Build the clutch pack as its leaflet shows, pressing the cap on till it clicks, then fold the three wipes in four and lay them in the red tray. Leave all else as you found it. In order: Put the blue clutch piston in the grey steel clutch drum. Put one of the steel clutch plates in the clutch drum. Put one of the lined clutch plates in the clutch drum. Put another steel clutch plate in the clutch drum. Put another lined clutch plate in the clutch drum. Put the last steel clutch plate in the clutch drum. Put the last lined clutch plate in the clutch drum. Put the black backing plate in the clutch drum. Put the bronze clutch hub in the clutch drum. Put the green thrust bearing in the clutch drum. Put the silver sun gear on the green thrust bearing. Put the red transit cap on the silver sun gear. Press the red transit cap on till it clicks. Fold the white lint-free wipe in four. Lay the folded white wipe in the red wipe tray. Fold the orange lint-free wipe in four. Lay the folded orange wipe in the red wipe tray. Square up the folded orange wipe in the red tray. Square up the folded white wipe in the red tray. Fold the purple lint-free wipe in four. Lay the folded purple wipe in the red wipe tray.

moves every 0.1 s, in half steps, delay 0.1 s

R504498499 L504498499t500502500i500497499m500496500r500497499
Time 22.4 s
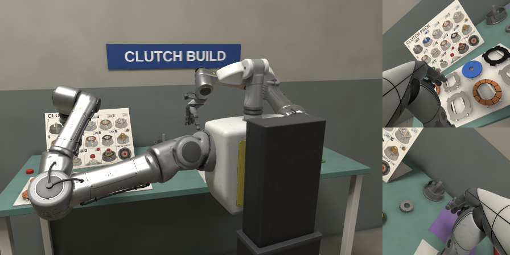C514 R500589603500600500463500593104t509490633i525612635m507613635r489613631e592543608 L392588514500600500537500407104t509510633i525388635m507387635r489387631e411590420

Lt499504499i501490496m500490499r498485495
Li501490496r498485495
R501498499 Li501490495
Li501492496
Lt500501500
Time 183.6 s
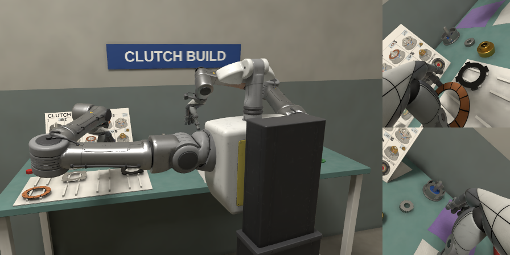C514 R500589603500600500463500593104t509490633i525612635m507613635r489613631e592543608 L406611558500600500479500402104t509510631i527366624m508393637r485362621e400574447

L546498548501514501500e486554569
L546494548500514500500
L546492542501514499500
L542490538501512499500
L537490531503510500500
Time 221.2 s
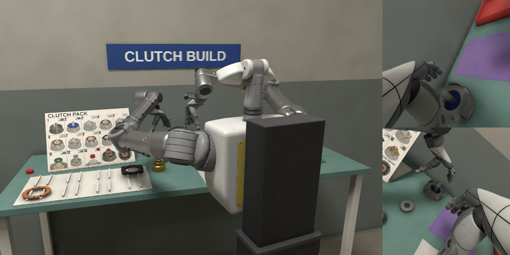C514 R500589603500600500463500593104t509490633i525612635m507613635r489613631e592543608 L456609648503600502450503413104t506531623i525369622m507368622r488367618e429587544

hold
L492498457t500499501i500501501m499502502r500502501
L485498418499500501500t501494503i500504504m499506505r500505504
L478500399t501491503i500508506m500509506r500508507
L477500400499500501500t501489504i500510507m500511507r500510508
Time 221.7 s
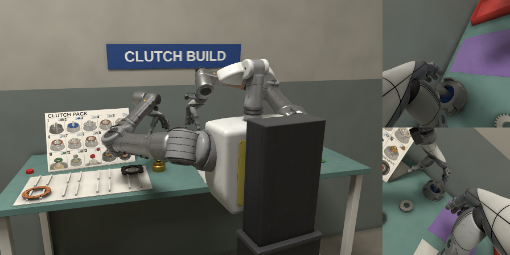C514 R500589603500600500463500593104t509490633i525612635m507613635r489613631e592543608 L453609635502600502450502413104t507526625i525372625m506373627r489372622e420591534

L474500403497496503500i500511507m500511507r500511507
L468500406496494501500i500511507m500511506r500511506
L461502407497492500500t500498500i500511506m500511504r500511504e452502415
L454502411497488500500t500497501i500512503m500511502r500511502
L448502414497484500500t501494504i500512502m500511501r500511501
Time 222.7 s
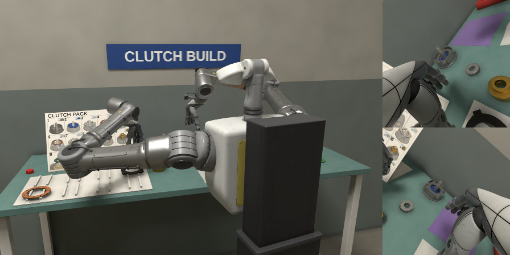C514 R500589603500600500463500593104t509490633i525612635m507613635r489613631e592543608 L426611590500600502474502403087t510502634i525399636m506399635r489399631e398591485

L435502429499482501500t501497500
L432504429499482501500t501497500
L432504429500484500500t500492501i499504500m500503500
L431504431500484500500t500500499i500499500m501500500
L429504432499486501500t500496500i500501500m500501500
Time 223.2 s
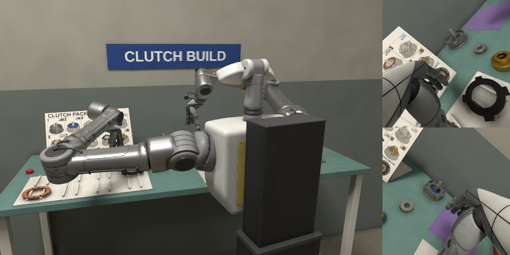C514 R500589603500600500463500593104t509490633i525612635m507613635r489613631e592543608 L407612572500600502490502401078t511496634i525401636m506401635r489399631e397583460

L429504435497488500500t500503500i500499500m500499500
L429504435499488499500t500502500
L431506433500488500500m500499500
L429506432499488501500e515476447
L429504432499488501500e514492456
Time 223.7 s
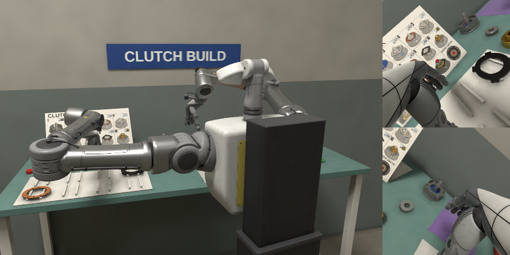C514 R500589603500600500463500593104t509490633i525612635m507613635r489613631e592544608 L389614556500600502500502400082t511498634i525400636m507400635r489399631e400574445

L429504435499488501500e512510461
L431506433499488501500e511518468
L429506432499488501500
L429506432499488501500
L429504435499488501500
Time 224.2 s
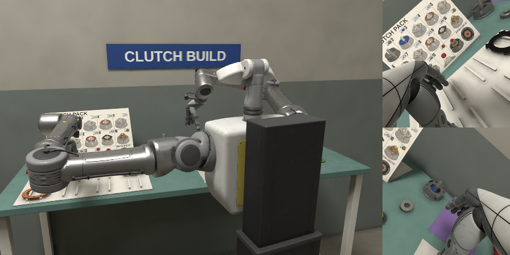C514 R500589603500600500463500593104t509490633i525612635m507613635r489613631e592544608 L368616537500600502512502401082t511499634i525400636m507400635r489399631e405579431

L429506435497490500500
L431506433497490500500
L434510436500488500500
L443526446499490501500
L457542458499492501500e501516499
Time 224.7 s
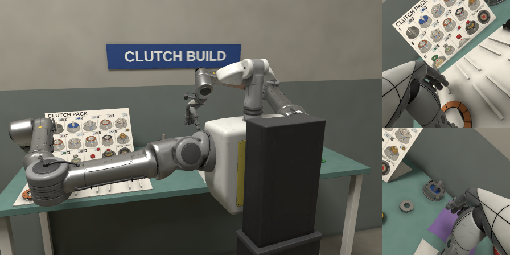C514 R500589603500600500463500593104t509490633i525612635m507613635r489613631e592544608 L349619520500600502521502402082t511499634i525400636m507400635r489399631e407584427

L478550477e501516499
L495546491
L503534497
L503518500
L504508499
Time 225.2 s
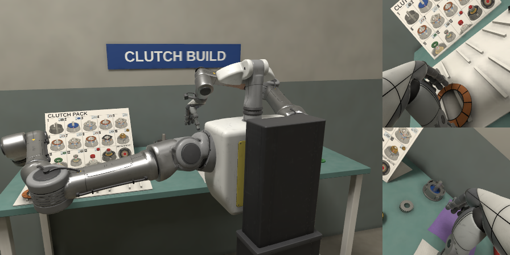C514 R500589603500600500463500593104t509490633i525612635m507613635r489613631e592544608 L346629518500600502523502403082t511499634i525400636m507400635r489399631e407588426

L504500499
hold
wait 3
L504496502
hold
hold
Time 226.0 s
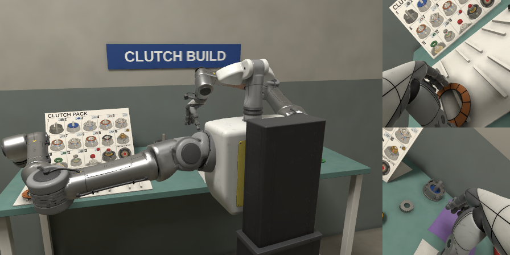C514 R500589603500600500463500593104t509490633i525612635m507613635r489613631e592544608 L346630518500600502523502403082t511499634i525400636m507400635r489399631e407589427

hold
Li500495500m500485499r500489499
Li501483496m499482498r498483497
Li501483496m499482498r497483496
Li501483495m500487498r497483494
Li501483493m500490499r498485495
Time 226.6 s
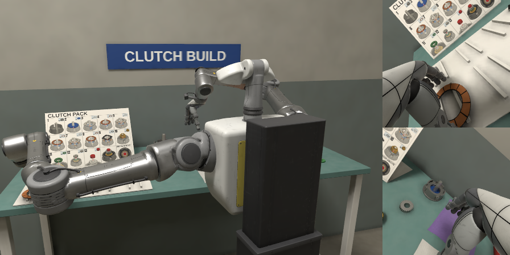C514 R500589603500600500463500593104t509490633i525612635m507613635r489613631e592544608 L346630518500600502523502403100t511498634i526384632m506380634r486382628e407589427

Li501484492m500492499r499489496
Li501488493m500493499r500492497
Lr500493497
Lr500494498
Lr500495498
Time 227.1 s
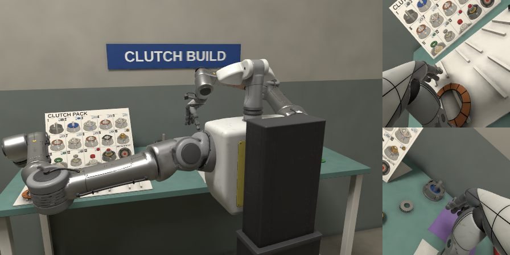C514 R500589603500600500463500593104t509490633i525612635m507613635r489613631e592544608 L346630518500600502523502403104t510499634i527364623m506368632r485363621e407589427

Lt500499500
Lr500499499
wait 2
L501500499
L501504499
L501508499
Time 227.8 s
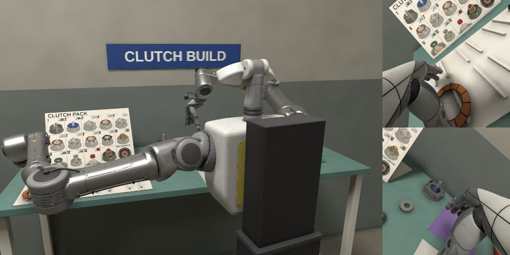C514 R500589603500600500463500593104t509490633i525612635m507613635r489613631e592544608 L346630518500600502523502403104t511498634i527364623m506368632r485361620e407589427

L501510499
L501512499
L501514499
L501514499
L501512499
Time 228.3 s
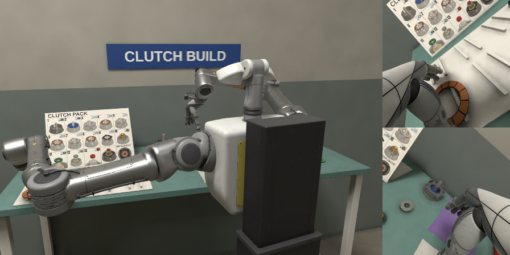C514 R500589603500600500463500593104t509490633i525612635m507613635r489613631e592544608 L345634518500600502523502403104t511498634i527364623m506368632r485361620e407590427

L501508499
L503504497
L504502499
hold
hold
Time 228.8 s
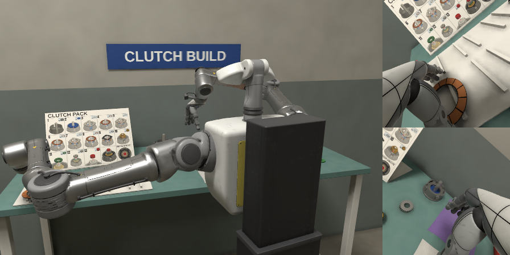C514 R500589603500600500463500593104t509490633i525612635m507613635r489613631e592544608 L345637518500600502523502403104t511498634i527364623m506368632r485361620e408592427

L501496499
hold
Lm500509502
Lm501518505
Lm501518505
Lm501518503
Lm501518502
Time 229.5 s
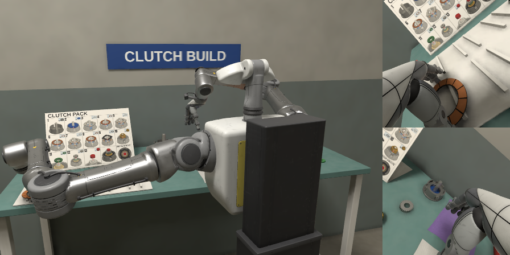C514 R500589603500600500463500593104t509490633i525612635m507613635r489613631e592544608 L345637518500600502523502403104t510500633i527364623m507382636r485361620e408592427

Lm501518502
Lm501518501
Lm500518501
hold
Lt502490502
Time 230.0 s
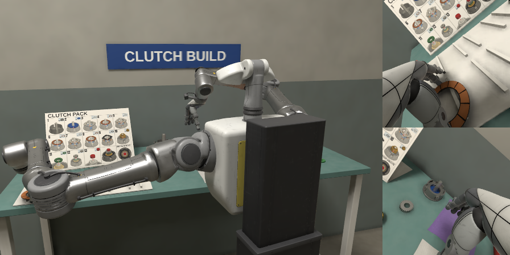C514 R500589603500600500463500593104t509490633i525612635m507613635r489613631e592544608 L345637518500600502523502403104t509507632i527364623m508391637r485361620e408592427

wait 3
L504496499
L504492499
L501490499
L501486499
L504486499
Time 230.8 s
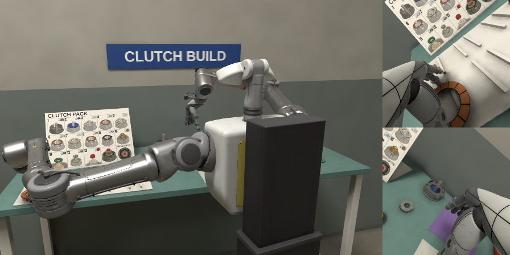C514 R500589603500600500463500593104t509490633i525612635m507613635r489613631e592544608 L345635518500600502523502403104t509508632i527364623m508392638r485361620e407591427

L504484499
L504484499
L501486499
L501490499
L503492500
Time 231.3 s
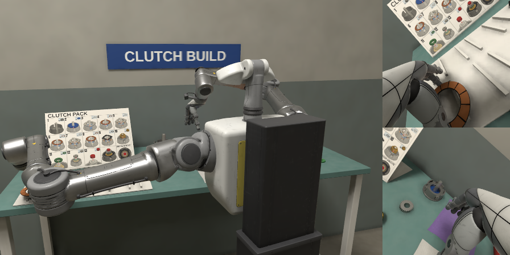C514 R500589603500600500463500593104t509490633i525612635m507613635r489613631e592544608 L345633518500600502523502403104t509508632i527364623m508392638r485361620e407590427

L504492499
hold
hold
hold
L504492502
L507484504
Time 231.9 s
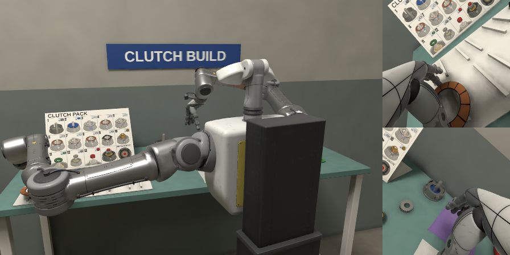C514 R500589603500600500463500593104t509490633i525612635m507613635r489613631e592544608 L345632518500600502523502403104t509508632i527364623m508392638r485361620e407590427

L512472510
L518462516
L526450525500502500500
L533444535500504500500
L544452549500510500500e490468521
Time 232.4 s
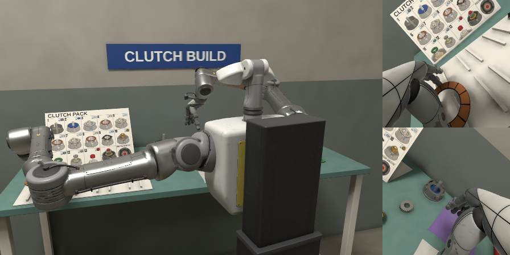C514 R500589603500600500463500593104t509490633i525612635m507613635r489613631e592544608 L350622524500600502522502402104t509508632i527364623m508392638r485361620e406585429

L554462559500514500500e485462531
L559472565500518500500e485468534
L561480566500520500500e484478541
L565482565500520500500
L567484561500518500500
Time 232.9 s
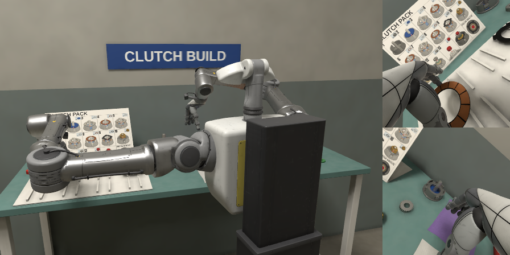C514 R500589603500600500463500593104t509490633i525612635m507613635r489613631e592543608 L365616541500600500506500400104t509508632i527364623m508392638r485361620e402577437

L571486557500518500500
L575486555501518499500
L578488553501516499500
L580492549501516499500
L580492546501516499500
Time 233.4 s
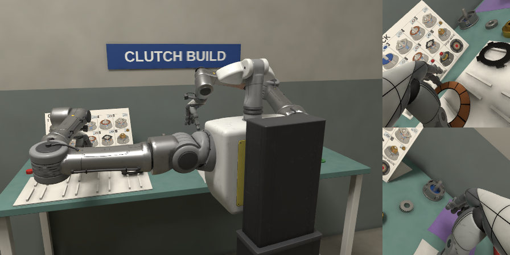C514 R500589603500600500463500593104t509490633i525612635m507613635r489613631e592543608 L384613556500600499490499400104t509508632i527364623m508392638r485361620e400577447

L581492544501516499500
L582492546501516499500
L582494546501514499500
L581494547503514500500
L578492547503514500500
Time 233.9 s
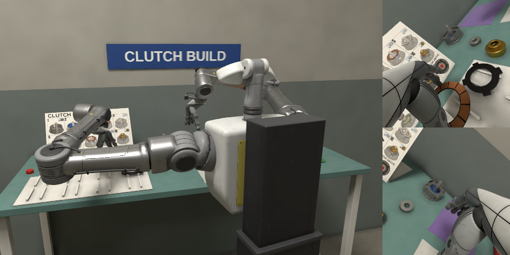C514 R500589603500600500463500593104t509490633i525612635m507613635r489613631e592543608 L403612567500600499478500402104t509508632i527364623m508392638r485361620e398582457

L577492551501516499500
L575494555501516499500
L571494560501514499500
L565494557501512499500
L540494533501508499500
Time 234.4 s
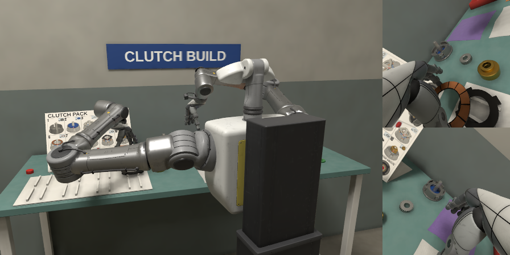C514 R500589603500600500463500593104t509490633i525612635m507613635r489613631e592543608 L424611584501600500464500407104t509508632i527364623m508392638r485361620e398590480

L515496510
hold
hold
hold
hold
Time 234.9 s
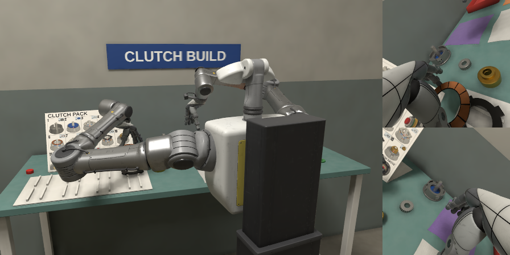C514 R500589603500600500463500593104t509490633i525612635m507613635r489613631e592543608 L426611585501600500463501407104t509508632i527364623m508392638r485361620e398591481

hold
hold
hold
L526496527500506500500
L551496556501510499500
L563496572501512499500
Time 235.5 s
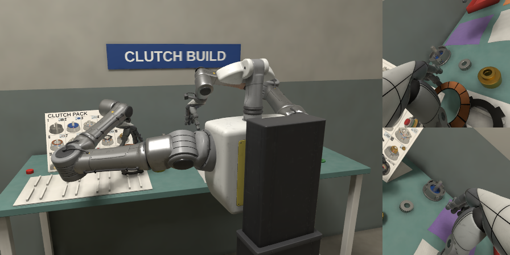C514 R500589602500600500463500593104t509490633i525612635m507613635r489613631e592543608 L429611589502600500460501408104t509508632i527364623m508392638r485361620e399592489

L561494572503512500500
L556494573503512500500
L551494573503510500500
L546494577501508499500
L543494580501506499500
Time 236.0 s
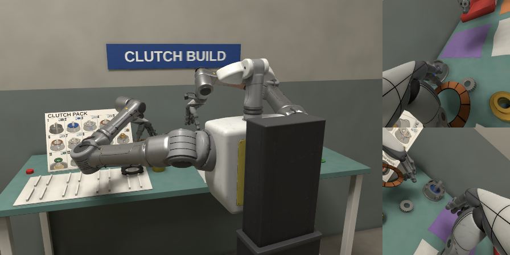C514 R500589603500600500463500593104t509490633i525612635m507613635r489613631e592543608 L442611607503600501452502412104t509508632i527364623m508392638r485361620e405594508

L539496584503504500500
L533496584504504502500
L529496586
L526496585
L525496587
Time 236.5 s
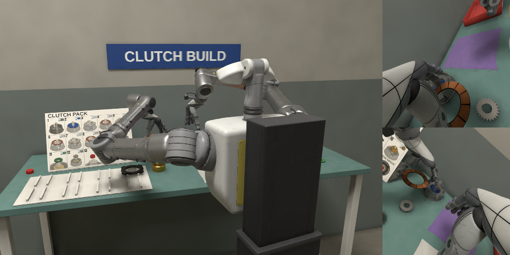C514 R500589603500600500463500593104t509490633i525612635m507613635r489613631e592543608 L452610632503600501448502415104t509508632i527364623m508392638r485361620e420592533

L522496587
L522496587
L522496587
L522504584
L519518575
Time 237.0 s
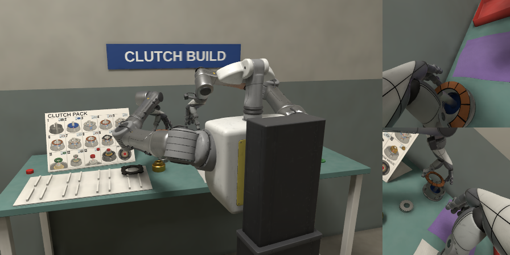C514 R500589603500600500463500593104t509490633i525612635m507613635r489613631e592543608 L458610653504600501447502415104t509508632i527364623m508392638r485361620e435585549

L513540546
L504560516
L497562500
L499548496
L502528496
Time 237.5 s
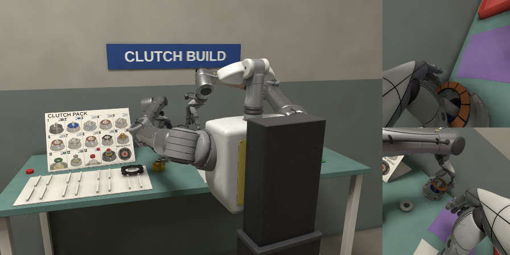C514 R500589603500600500463500593104t509490633i525612635m507613635r489613631e592543608 L460623665503600501448503415104t509508632i527364623m508392638r485361620e447587557

L502512496
L502504496
L502504496
hold
hold
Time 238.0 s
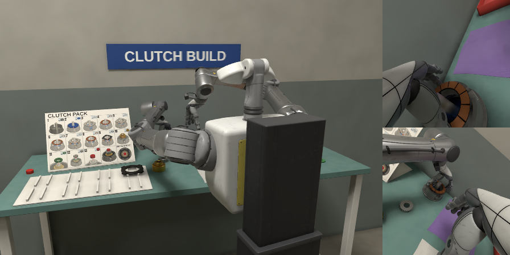C514 R500589603500600500463500593104t509490633i525612635m507613635r489613631e592543608 L460627665503600502448503415104t509508632i527364623m508392638r485361620e447589556

hold
hold
hold
L500498494
L500496492
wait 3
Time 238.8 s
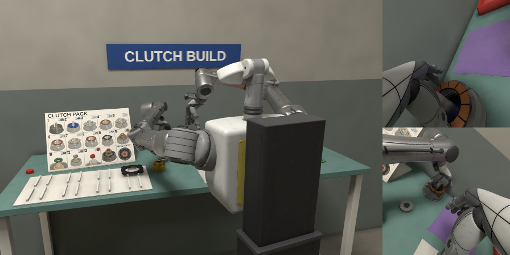C514 R500589603500600500463500593104t509490633i525612635m507613635r489613631e592543608 L460627664503600502448503415104t509508632i527364623m508392638r485361620e446590556

L503498497
L501498499
L500500497
hold
L502502496
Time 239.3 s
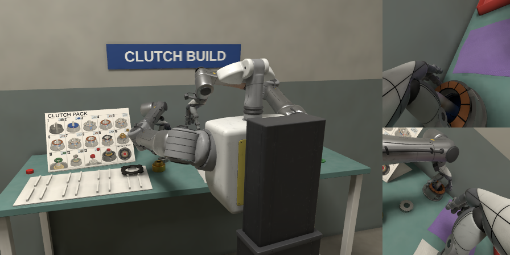C514 R500589603500600500463500593104t509490633i525612635m507613635r489613631e592543608 L460627664503600502448503415104t509508632i527364623m508392638r485361620e446589556

L502502496
L502504496
L502504496
L502504496
L502504496
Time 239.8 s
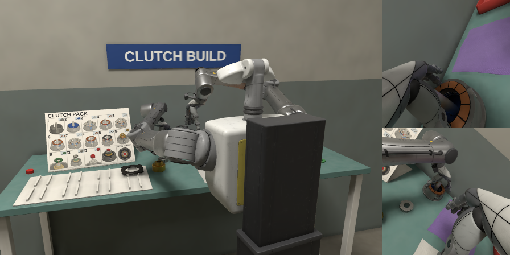C514 R500589603500600500463500593104t509490633i525612635m507613635r489613631e592543608 L460629664503600502448503415104t509508632i527364623m508392638r485361620e446591556

hold
hold
Lt501492502m500510501
Lt500497501m500504500
Lt500500499m500499500
Lt500500499i500499499r500499499
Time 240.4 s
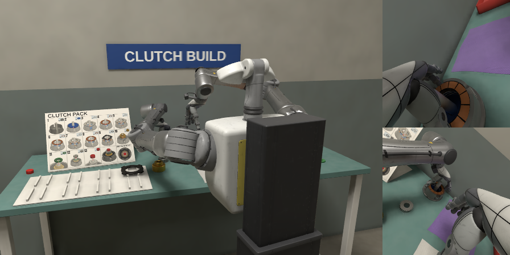C514 R500589603500600500463500593104t509490633i525612635m507613635r489613631e592543608 L460629664503600502448503415104t509509632i527364623m508392638r485361620e446591556

Lt500501500m500499500
L503498497t500501500i500498498m500500499r500498498
Lt499503500i500496497m500497498r500497497
Lt499510497i499498497m500490494r501500498
Lt498514496i499503501m499484491r502503500
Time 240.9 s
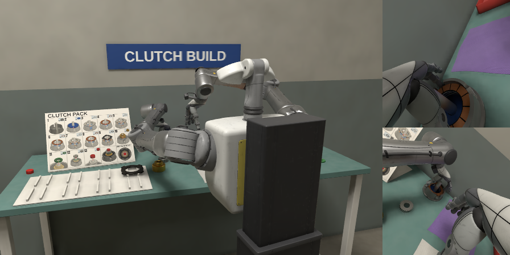C514 R500589603500600500463500593104t509490633i525612635m507613635r489613631e592543608 L460630664503600502448503415104t509511631i527362621m508390636r485359618e447591556

Lt498513495i498508503m499486491r503507503
Lt499507497i499508504r502509504
Li499506503m499497498r502509503
Lt500499500i500504502r501506502
Lt500499500
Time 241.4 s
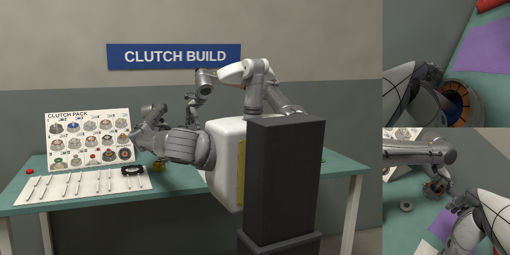C514 R500589603500600500463500593104t509490633i525612635m507613635r489613631e592543608 L460629664503600502448503415104t507526626i525370624m507373626r488368621e447591556

Lr500501501
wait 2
L502490496
L502482496
L502468496
L502452496
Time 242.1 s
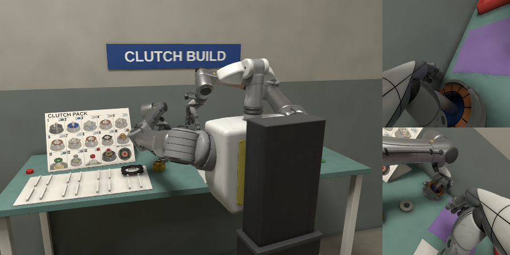C514 R500589603500600500463500593104t509490633i525612635m507613635r489613631e592543608 L460626664503600502448503415104t507525626i525372625m506373626r489371622e446589556

L502434496
L500424492
L498430469e473472489
L490446440499500501500e443494466
L481470416e424520443
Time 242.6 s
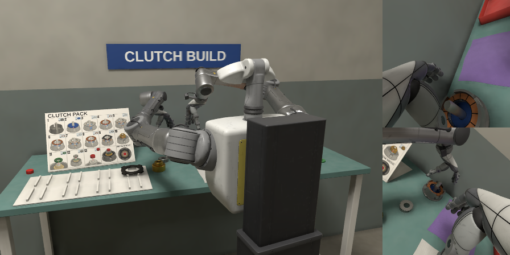C514 R500589603500600500463500593104t509490633i525612635m507613635r489613631e592543608 L459611660502600502448503415104t507525626i525372625m506373626r489371622e443583555

L479492409497498500500
L487500440
L498500477
hold
hold
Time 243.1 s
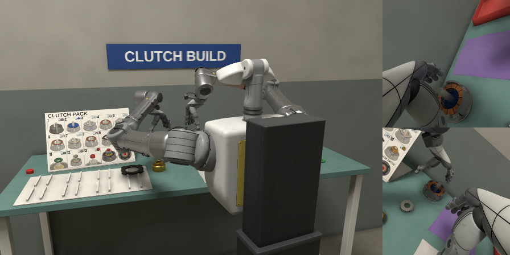C514 R500589603500600500463500593104t509490633i525612635m507613635r489613631e592543608 L456608646502600501449502414104t507525626i525372625m506373626r489371622e428587543

hold
hold
L492498457t501496501i500503503m500504503r500505503
L483500419t501493503i500507505m500507505r500508505
L477500400500500503500t501490504i500510506m500510506r500511507
